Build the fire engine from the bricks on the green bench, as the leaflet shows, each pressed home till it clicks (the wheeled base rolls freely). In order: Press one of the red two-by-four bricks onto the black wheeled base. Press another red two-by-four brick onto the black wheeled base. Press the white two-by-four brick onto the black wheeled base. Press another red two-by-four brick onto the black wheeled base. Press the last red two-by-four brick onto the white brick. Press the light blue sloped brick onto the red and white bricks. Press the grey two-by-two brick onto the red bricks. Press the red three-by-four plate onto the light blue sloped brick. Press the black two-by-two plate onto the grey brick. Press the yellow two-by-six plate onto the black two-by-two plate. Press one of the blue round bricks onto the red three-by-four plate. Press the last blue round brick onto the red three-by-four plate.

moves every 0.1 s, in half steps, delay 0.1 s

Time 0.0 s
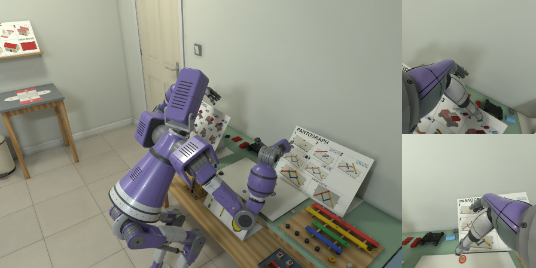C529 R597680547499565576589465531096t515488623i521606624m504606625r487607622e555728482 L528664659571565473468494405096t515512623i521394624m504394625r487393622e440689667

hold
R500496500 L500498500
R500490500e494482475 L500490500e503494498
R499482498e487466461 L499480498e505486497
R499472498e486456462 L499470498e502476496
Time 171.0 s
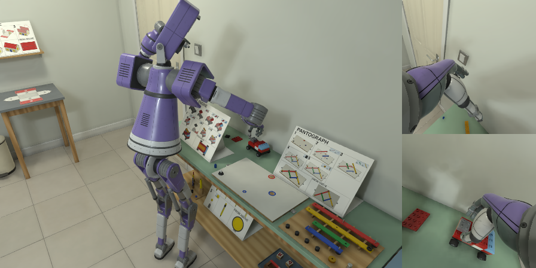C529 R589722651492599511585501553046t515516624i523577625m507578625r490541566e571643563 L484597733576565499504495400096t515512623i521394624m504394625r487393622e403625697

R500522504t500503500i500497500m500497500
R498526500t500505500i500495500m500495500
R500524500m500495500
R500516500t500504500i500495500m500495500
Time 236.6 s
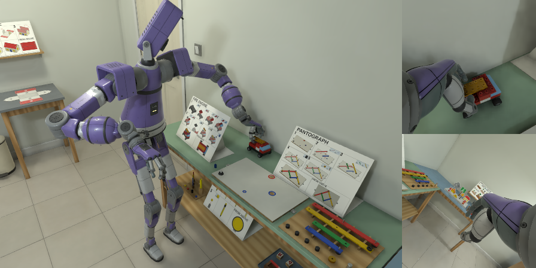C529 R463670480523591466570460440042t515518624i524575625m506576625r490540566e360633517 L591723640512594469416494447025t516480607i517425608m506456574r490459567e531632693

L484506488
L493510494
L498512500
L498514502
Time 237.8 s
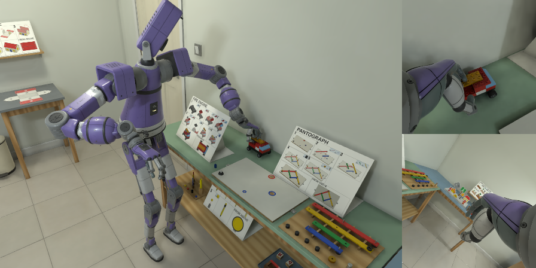C529 R463671480523591466570460440042t515518624i524575625m506576625r490540566e360633518 L588726639514594470416495447024t516480607i517428604m506456574r490459567e530635692

L489522493i497496508
L493510494
L495500495i497495508
L497492495i497495507
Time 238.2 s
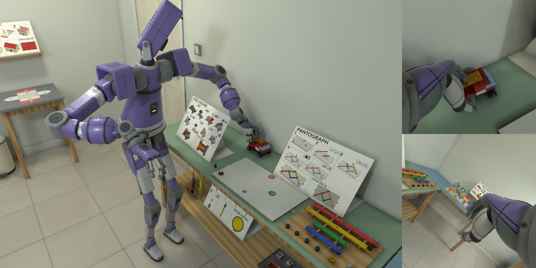C529 R463671480523591466570460440042t515518624i524575625m506576625r490540566e360633517 L588725638513594469416494447024t516480607i517427607m506456574r490459567e531634692

L498490498
Li498497502
L502500500i499498500
Li500502496
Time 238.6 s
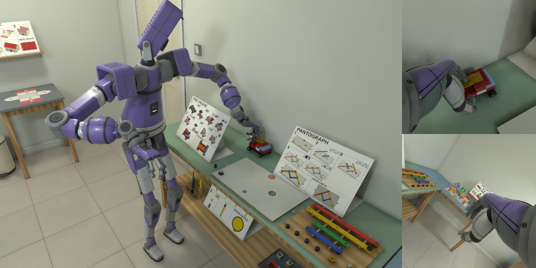C529 R463670480523591466570460440042t515518624i524575625m506576625r490540566e360633517 L588723638511594469416492447026t516480607i515423613m506456574r490459567e531633693

Li501503495
hold
hold
L500496500
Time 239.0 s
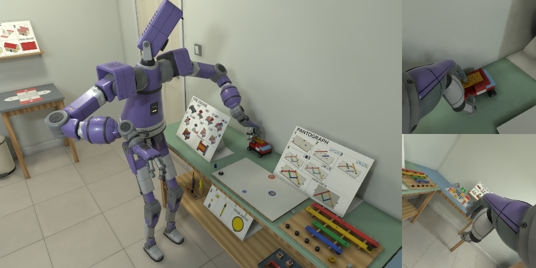C529 R463670480523591466570460440042t515518624i524575625m506576625r490540566e360633517 L588723638511594469416492447025t516480607i516426608m506456574r490459567e531633693

L500492500
hold
L501498496
L511500480
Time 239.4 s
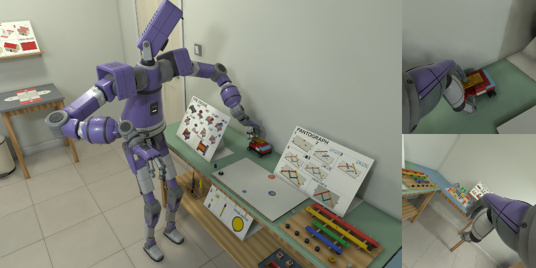C529 R463670480523591466570460440042t515518624i524575625m506576625r490540566e360633517 L588722637511594469416492447025t516480607i516426608m506456574r490459567e531632693

L520500464
L518502465
L513504476e508512481
L507508489
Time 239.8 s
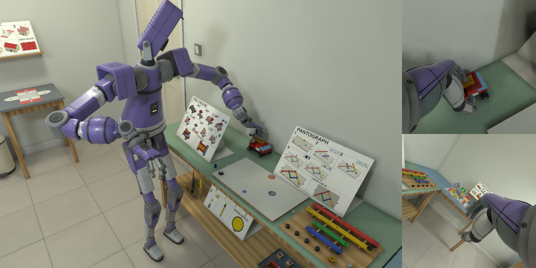C529 R463670480523591466570460440042t515518624i524575625m506576625r490540566e360633517 L592722631511594469416492447025t516480607i516426608m506456574r490459567e532636688

L501510496
L498512502
L498512502
L496512499
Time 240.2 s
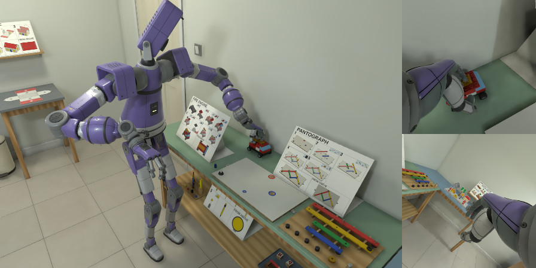C529 R463670480523591466570460440042t515518624i524575625m506576625r490540566e360633517 L592724631511594469416492447025t516480607i516426608m506456574r490459567e532638687

L496512499
L494516499
L492520498i500500501
hold
